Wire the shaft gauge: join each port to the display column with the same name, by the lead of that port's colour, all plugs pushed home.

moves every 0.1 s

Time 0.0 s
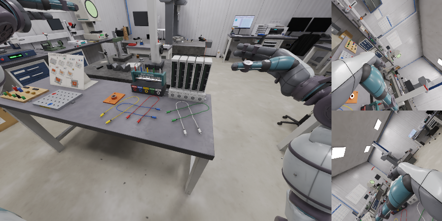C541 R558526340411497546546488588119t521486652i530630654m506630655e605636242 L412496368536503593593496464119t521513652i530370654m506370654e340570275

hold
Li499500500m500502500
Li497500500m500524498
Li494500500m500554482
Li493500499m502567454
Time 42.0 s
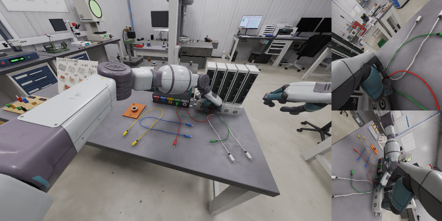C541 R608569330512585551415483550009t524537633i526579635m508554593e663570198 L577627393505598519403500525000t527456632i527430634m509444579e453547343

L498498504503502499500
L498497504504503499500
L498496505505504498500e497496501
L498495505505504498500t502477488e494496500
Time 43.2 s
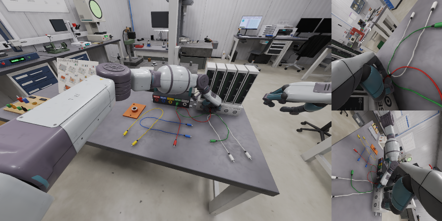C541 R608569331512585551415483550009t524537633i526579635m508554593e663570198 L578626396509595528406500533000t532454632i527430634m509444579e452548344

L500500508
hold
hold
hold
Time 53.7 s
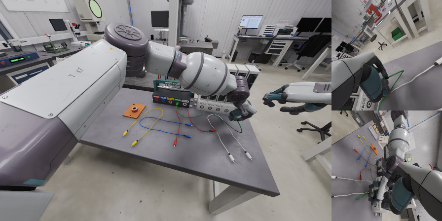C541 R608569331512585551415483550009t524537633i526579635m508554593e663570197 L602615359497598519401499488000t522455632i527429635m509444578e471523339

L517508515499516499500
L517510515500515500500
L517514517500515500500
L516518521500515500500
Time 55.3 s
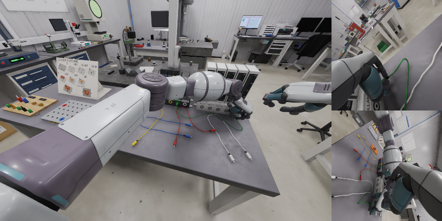C541 R608569331512585551415483550009t524537633i526579635m508554593e663570197 L615628377505598518403500526000t525456633i527429635m509444576e487554335

hold
L501499502500503500500
L502498504500506500500
L503498505500507500500
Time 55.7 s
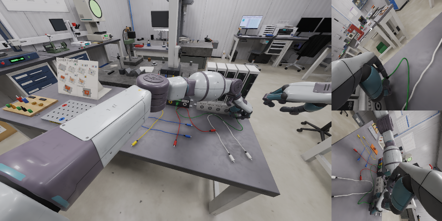C541 R608569331512585551415483550009t524537633i526579635m508554593e663570197 L616628378505598518405500530000t526456633i527429635m509444578e488555335

L503498504500507500500t502488494i502511494m500500501e511510495
L502499503t502485492i503513492e509508497
L501500503t502482491i503516491
L501498502501500500500t503483491
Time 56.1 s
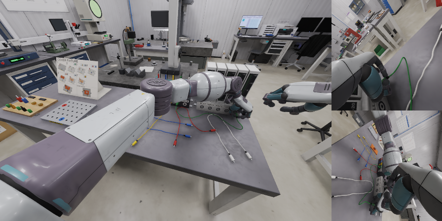C541 R608569330512585551415483550009t524537633i526579635m508554593e663570197 L617627379506598518407500536000t525456633i529429635m509444579e491558333

L500499501t502487494i500512493m500500499
L500500500t503491496i498511494
hold
Lt504490495i502510494
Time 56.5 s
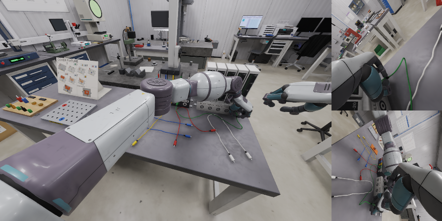C541 R608569330512585551415483550009t524537633i526579635m508554593e663570197 L617627380506598518407499536000t525456633i527429635m509444578e491558333

hold
hold
L499501501
hold
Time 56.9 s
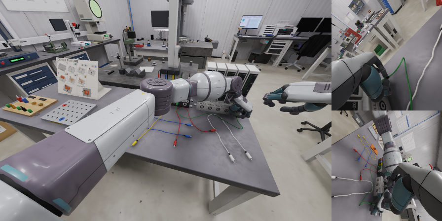C541 R608569330512585551415483550009t524537633i526579635m508554593e663570197 L617627380506598519407499536000t526456633i528429635m509444578e491558333

L500501502
hold
L501500502
L501500503
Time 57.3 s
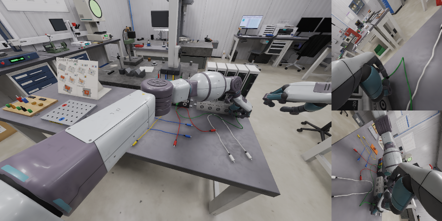C541 R608569330512585551415483550009t524537633i526579635m508554593e663570197 L617627380506598518407499536000t526456633i528429635m509444578e492558333

L501500504
L500499505
L500498504
L500498504t501488494i502511494m500500501
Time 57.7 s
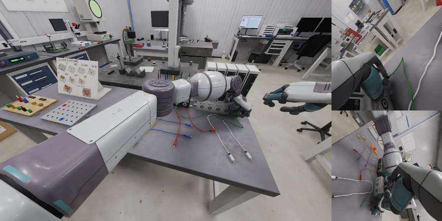C541 R608569330512585551415483550009t524537633i526579635m508554593e663570198 L617627382506598518407499536000t527457633i528429635m509444578e493558332

Lt501485492i502513492
Lt501482491i503516491
Lt501480489i503518489
Lt502478487i505520487
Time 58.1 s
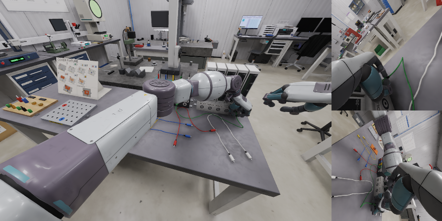C541 R608569330512585551415483550009t524537633i526579635m508554593e663570198 L617627382506598518407499536000t527456633i527429635m509444579e494558332

Lt502475485i505522485
L499499504
L499498507501501500500
L499498509502502500500
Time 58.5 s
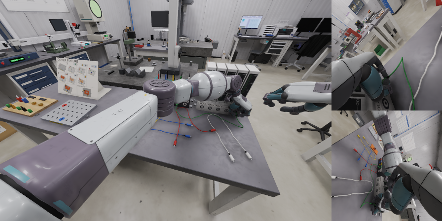C541 R608569330512585551415483550009t524537633i526579635m508554593e663570198 L617627382506598518407499537000t527456633i527429635m509444579e494558332

L500498509503501499500
L500498509502500499500
L499498510
L499498509
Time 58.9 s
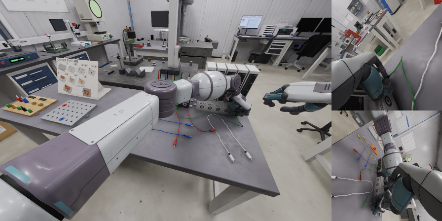C541 R608569330512585551415483550009t524537633i526579635m508554593e663570198 L617626385507598521408499538000t529455633i527429635m509444579e495559331

hold
hold
L498498508
hold
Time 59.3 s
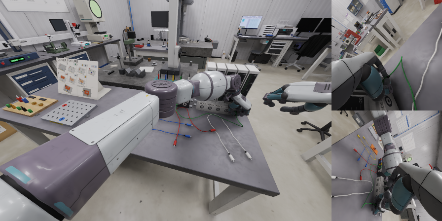C541 R608569331512585551415483550009t524537633i526579635m508554593e663570198 L618626385507598521408499539000t529455633i527429635m509444579e495559331

L498498506t499487493i502513493
L499499502t499500500i500501500
L499499500500500500500t500501500i500499500
hold
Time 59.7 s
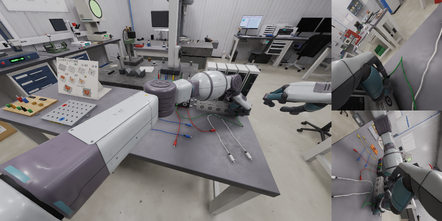C541 R608569330512585551415483550009t524537633i526579635m508554593e663570198 L618626384508597521408499538000t529456634i527427636m509444579e495558332

L499500500t500501500
L499500500t500502500i500500499
L498496501t500506499i500496499m500500501
L497489502500499500500t498506500i499493500m500501506
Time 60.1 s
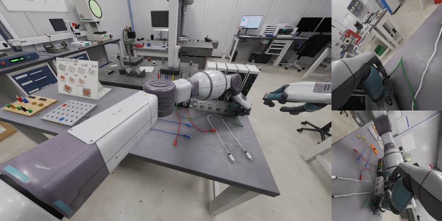C541 R608569330512585551415483550009t524537633i526579635m508554593e663570197 L617625384507597521408499538005t529460633i527424635m509444579e494558332

L493477497500496500500t497504500i499493500m500500507
L486465486500492500500t496502500i499497500m500501511e464469518
L477461479500487500500m500501509e453459521
L470467477499484500500i500501500e450458517
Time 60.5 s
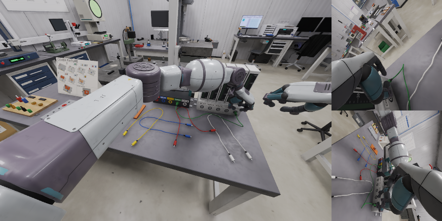C541 R608569330512585551415482550009t524537633i526579635m508554593e663570197 L610611378504597523403498524010t525463633i526420635m509446591e480546338

L465476479499482499500i500501500e451460513
L462484481499482499500e452458508
L460488483499482499500
L459490485499481500500
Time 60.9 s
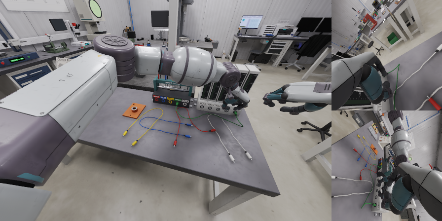C541 R608569330512585551415482550009t524537633i526579635m508554593e663570197 L593604370499597523400500497010t525463633i526420635m509446592e460528342

L457492486498480500500
L454493486499479500500
L450494485499477500500e461478496
L445495484499475500500e460481495
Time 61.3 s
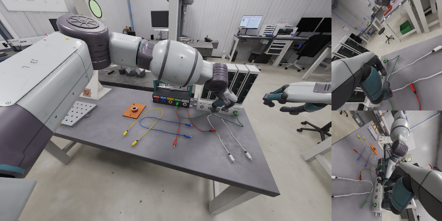C541 R608569331512585551415482549009t524537633i526579635m508554593e663570197 L572601363493598520406501465010t524463633i526420635m509446592e442517341

L441496483499474500500e457489495
L438498483499473500500e459494494
L438497484500472500500e462491492
L437501483500472501500e465495492
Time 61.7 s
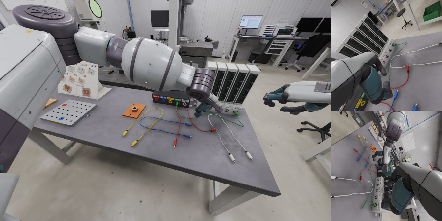C541 R607568330512585551415483549009t524537633i526579635m508554593e663570197 L544599355488598515428502431010t524463633i526420635m509446592e423512338

L438498484500473501500e467495491
L438499484499473501500e466498491
L437502484499472501500e469500491
L436505483500472501500e470501490
